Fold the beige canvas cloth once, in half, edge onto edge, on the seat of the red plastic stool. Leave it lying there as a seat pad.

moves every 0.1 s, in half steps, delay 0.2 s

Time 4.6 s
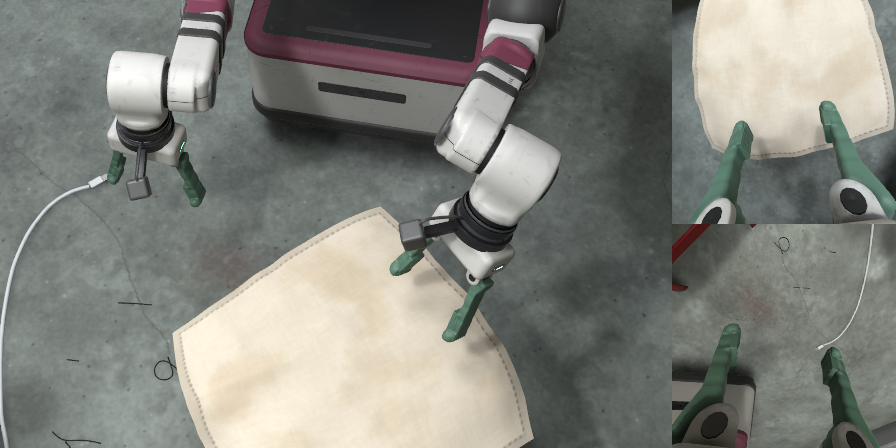C562 R438762403492600497404493527100e459719462 L524738351463589475444500583084e554702425

R500544500e502542502 Le500528492
R500544500e502542500 Le501528490
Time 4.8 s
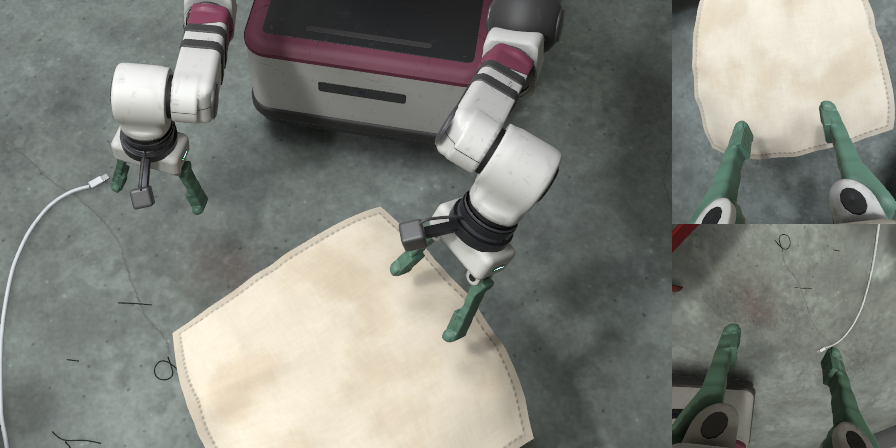C562 R438767403492600497404493527100e459724462 L524738351463589475444500583084e555705424

R500544500e500542500 Le501528490
R500542500e500542500 Le501526490
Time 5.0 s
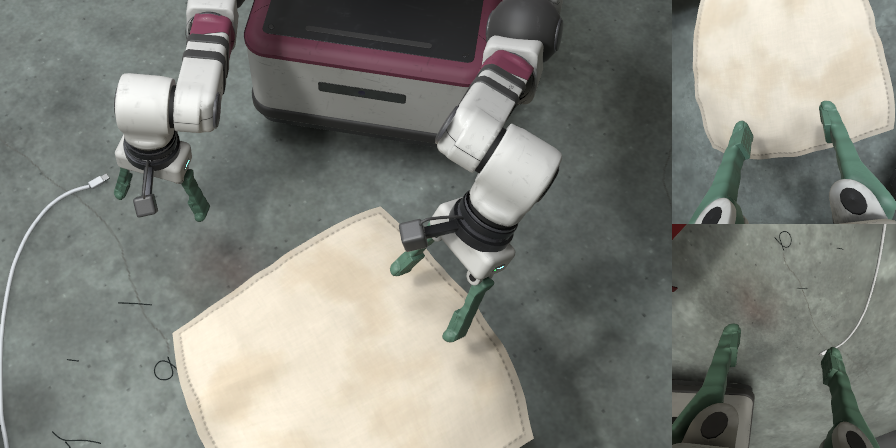C562 R438771403492600497404493527100e459726462 L524738351463589475444500583084e555707423

R500538500e500542500 Le501526490
R500536500e500542500 Le501526490
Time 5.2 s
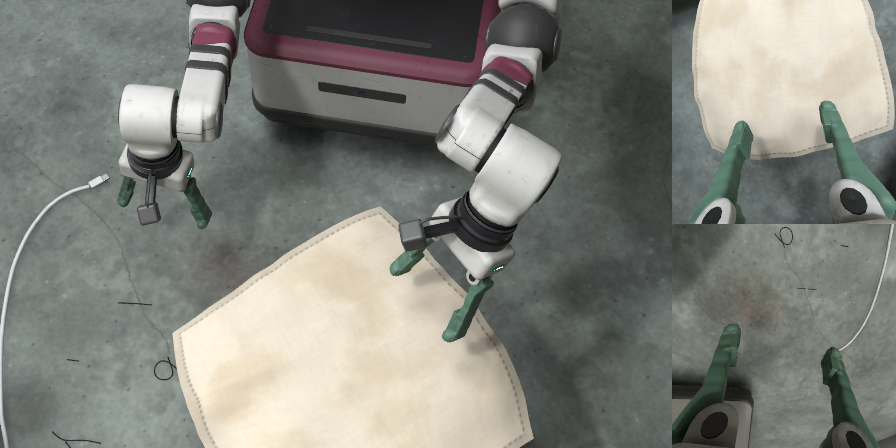C562 R438777403492600497404493527100e459733462 L524738351463589475444500583084e555711422

R500536500e500542500 L500500500e501524488
R500534500e500542500 Le501524488
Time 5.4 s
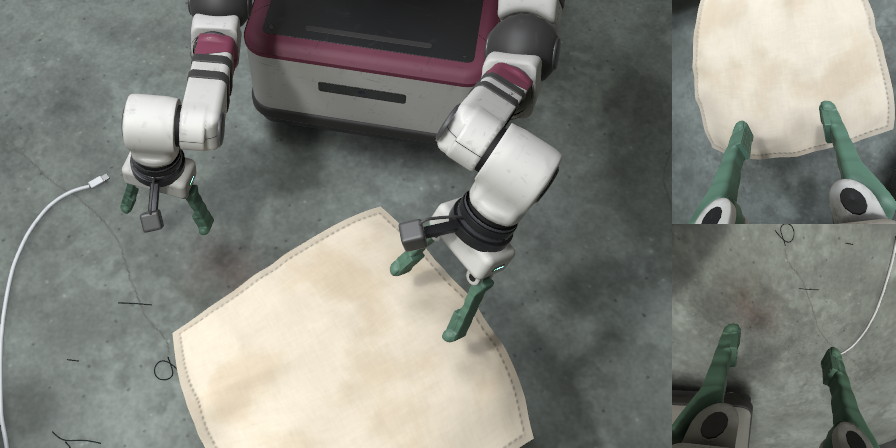C562 R438781403492600497404493527100e459737462 L524738351463589475444500583084e555714420

R500532500e500538500 Le501520490
R500528500e500532500 L500500500e500516492
